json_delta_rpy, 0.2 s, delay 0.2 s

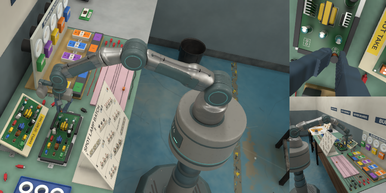R 716 -221 73, 0 0 -100, 93 -36 0, 14. Base. Camera 771 1005 1523, -26 -64 -73, -96 22 15

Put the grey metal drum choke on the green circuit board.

{"arm": {"position": {"x": 0.2, "y": -0.4, "z": -12.2}, "grip": 0.12}}
